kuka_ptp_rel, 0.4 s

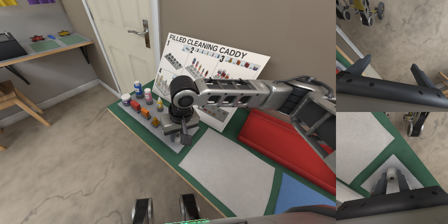R joints 74 29 -84 120 77 -95 76, 330 -60 37, 0 1 -100, -23 97 1, 27. L joints -64 83 91 122 102 -115 27, 273 419 206, 0 0 -100, 0 100 0, 110. Torso joints 344. Base. Head -5 48. Camera 118 -7 415, 67 -6 -74, -9 -100 0

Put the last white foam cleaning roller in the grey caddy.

R: PTP_REL {A1 0.00, A2 -0.01, A3 -0.01, A4 0.04, A5 -0.05, A6 0.00, A7 0.06}
R: GRIP(41.8)
